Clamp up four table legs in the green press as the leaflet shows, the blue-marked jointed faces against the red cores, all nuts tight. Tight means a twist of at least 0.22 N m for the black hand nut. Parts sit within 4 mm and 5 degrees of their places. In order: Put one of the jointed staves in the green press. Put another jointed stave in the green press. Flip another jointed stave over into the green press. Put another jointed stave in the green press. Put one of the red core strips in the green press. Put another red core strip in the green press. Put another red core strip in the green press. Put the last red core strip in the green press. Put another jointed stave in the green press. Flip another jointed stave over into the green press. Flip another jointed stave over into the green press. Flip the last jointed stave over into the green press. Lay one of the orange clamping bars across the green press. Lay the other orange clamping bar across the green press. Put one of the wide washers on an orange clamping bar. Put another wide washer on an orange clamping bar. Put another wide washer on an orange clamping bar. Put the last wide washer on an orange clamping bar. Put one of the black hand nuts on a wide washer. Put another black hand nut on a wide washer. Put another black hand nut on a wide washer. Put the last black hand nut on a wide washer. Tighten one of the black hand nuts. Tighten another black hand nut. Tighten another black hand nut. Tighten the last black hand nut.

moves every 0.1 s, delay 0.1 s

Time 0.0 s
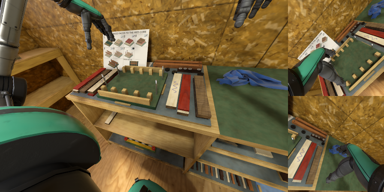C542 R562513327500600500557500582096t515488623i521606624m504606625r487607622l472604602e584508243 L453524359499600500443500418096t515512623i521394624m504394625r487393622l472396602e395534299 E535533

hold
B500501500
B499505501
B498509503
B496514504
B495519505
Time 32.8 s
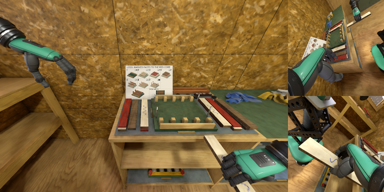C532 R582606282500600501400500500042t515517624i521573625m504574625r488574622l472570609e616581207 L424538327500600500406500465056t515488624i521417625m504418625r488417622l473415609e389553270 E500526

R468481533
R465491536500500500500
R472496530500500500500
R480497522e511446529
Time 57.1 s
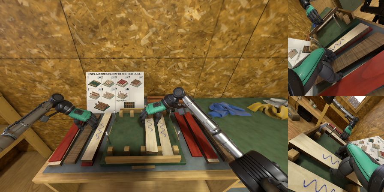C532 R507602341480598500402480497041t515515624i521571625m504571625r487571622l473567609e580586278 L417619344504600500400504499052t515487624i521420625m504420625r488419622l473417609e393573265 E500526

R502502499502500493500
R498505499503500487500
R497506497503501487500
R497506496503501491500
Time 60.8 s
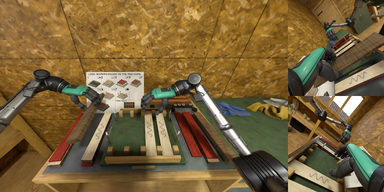C532 R509575337457590500410457497055t515512624i521581625m504582625r487582622l473584610e582585278 L436576343540592501408540499042t516481624i520424625m503424625r488425622l472428609e392568268 E500526

R504483494500500519500 L533479496500500480500
R504483494500500519500 L533479497500500480500e508515499
R504483494499500519500 L534480497500500480500t500458484e509516499
R504482494499500519500 L533480496500501479500e511518499
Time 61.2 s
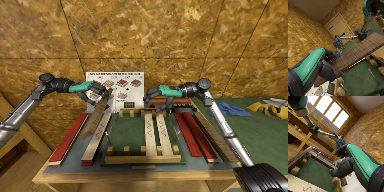C532 R510568335434575500425434497055t515512624i521581625m504582625r487582622l473584610e582591273 L451567342564577501423564499042t516481624i520424625m503424625r488425622l472428609e395574268 E500526

R504482494499500519500 L533480496500501479500
R504482494500499520500 L534480496500500480500
R504483494500499520500 L535480496500500480500
R503483493499500519500 L534481496500500480500
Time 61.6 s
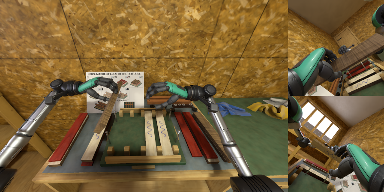C532 R511559332416555499445416497055t515512624i521581625m504582625r487582622l473584610e578597268 L466558340583556501444583500042t514481624i520424625m503424625r488424622l472428609e400582267 E500526

R503483493499500519500 L534481496500500480500
R503483494500500519500 L534481496500500480500
R503484494500500519500e487510490 L535480496500500480500e529519501
R502483494499500519500e493508490 L535481497500500480500e531518500
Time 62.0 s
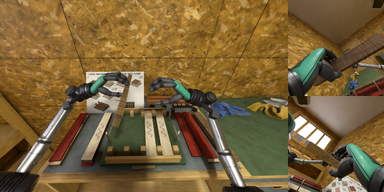C532 R512552330405530499470405498055t515512624i521581625m504582625r487582622l473584610e572602264 L480550339595531501469595500042t513481624i520425625m503424625r488424622l472428609e411591268 E500526

R503483494499500519500e495507490 L535481497500500480500e535518500
R503484494500500519500e494507491 L531484496500500482500e534516500
R503485494500500518500e490507491 L524487497500500487500
R501487495499500515500e486506493 L514492498500500492500
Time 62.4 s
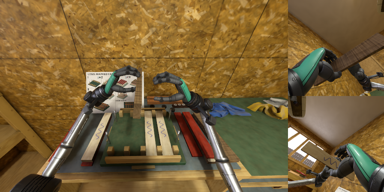C532 R513544328400504499496400498055t515512624i521581625m504582625r487582622l473584610e569606260 L494542338600505501495600501042t513481624i520425625m503424625r488424622l472428609e424598268 E500526

R500490496499499511500
R499495498500499506500
R500498499 Lt504458484
hold
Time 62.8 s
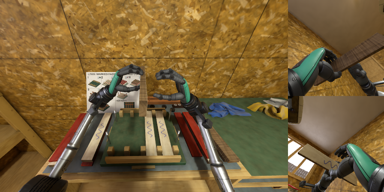C532 R513541326400491499509400499055t515512624i521581625m504582625r487582622l473584610e564608257 L496540337600501501499600501042t513481624i520425625m503424625r488424622l472428609e428599268 E500526

hold
L501499499
hold
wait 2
R493499499499501501500
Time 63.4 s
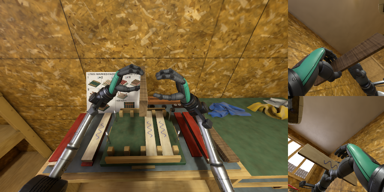C532 R513540326400491499509400499055t515512624i521581625m504582625r487582622l473584610e564608257 L496540337600501501499600501042t513481624i520425625m503424625r488424622l472428609e428599268 E500526

R485499499498502501500e500502497
R478499499e504501498
R477498499499501500500e501500501
R481498499 L500499500
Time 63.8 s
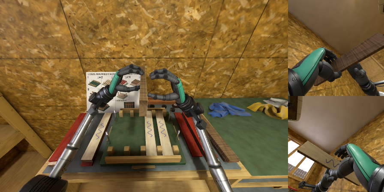C532 R507540326400490501510400500055t515512624i521581625m504582625r487582622l473584610e564608257 L496540337600501501499600501042t513481624i520425625m503424625r488424622l472428609e428599268 E500526

R486498499
hold
R497499500
R500500500
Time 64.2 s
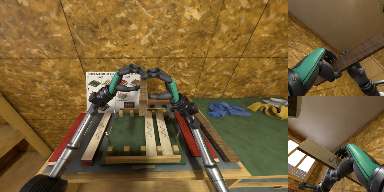C532 R502539326400490501510400500055t515512624i521581625m504582625r487582622l473584610e562608257 L496540337600501501499600501042t513481624i520425625m503424625r488424622l472428609e428599268 E500526

hold
Rt500503500i500497500m500497500r500497500l500499500
Rt500505500i500495500m500495500r500495500l500497500 Lt505458484m501513497r500507498
Rt500505500i500495500m500495500r500495500
Rt500504500i500495500m500495500r500495500l500497500
Rt500504500i501500500m500495500r500495500l500497500
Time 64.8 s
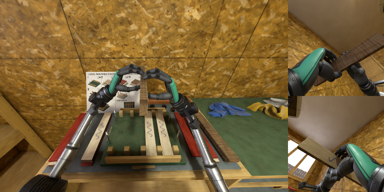C532 R502540326400490501510400500047t515516624i521577626m504578625r487578622l473581610e562608257 L496540337600501501499600501042t514481624i520425625m504424625r487424621l472428609e428599268 E500526

Rt501515498i500492499m500496499r500498499l500493500
Rt503531492i500484497m500493498r500496499
Rt504543484i499477494m500489496r501494499
Rt504541485m501488496
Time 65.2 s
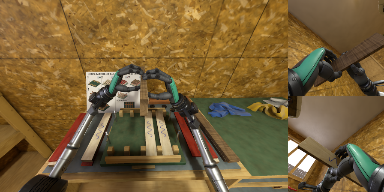C532 R502540326400490501510400500042t515519624i521576626m504576626r487576622l473574610e562608257 L496540337600501501499600501042t515481624i520425625m504424625r487424621l472428609e428599268 E500526

Rt504542484i499474493m501485496l500497500
Rr500493499
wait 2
Lt501477495i500512498m500507499r500503500
Lt499500500i500501500m500501500r500500501
Lt500501500i500499500m500499500r500499500l500499500
Lt500501500i500498500m500498500r500498499l500498500
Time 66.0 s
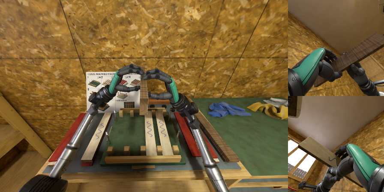C532 R502540326400490501510400500041t516519624i521576625m504576626r487576622l472571610e562608257 L496540337600501501499600500045t515484625i520424626m504424626r487424622l472428609e428599268 E500526

Li500497500m500497500r500497499l500497500
Lt500501500i500497500m500497500r500497500l500496500
Lt500507499i500493500m500492500r500492500l500489500
Rt502542484r501493498 Li500495500m500495500r500494500
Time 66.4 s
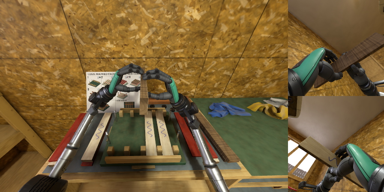C532 R502540326400490501510400500041t516519624i521576625m504576625r487575622l472571610e562608257 L496540337600501501499600500050t515486625i520421625m504421626r487421621l472425609e428599268 E500526

Lt500504500i501498500m500498500r500498500
Lt500499501i501501500
R504500500500500499500t500543483r501495499 L495500500
R512502500500500498500 L485500500t500497500
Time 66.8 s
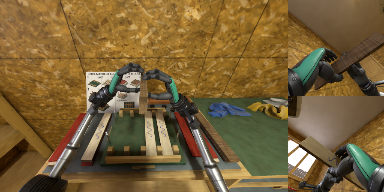C532 R502540326400490501510400501041t517519625i521576625m504575625r488574621l472571610e562608257 L496540337600501501499600500060t515491624i521417626m504417626r487417621l472415609e428599268 E500526

R514506501501500494500 L473503500500500503500
R507511502501500488500 L464508500500500509500
R498514503501500483500 L463512500500500514500
R493516504500500480500 L469516501500500517500
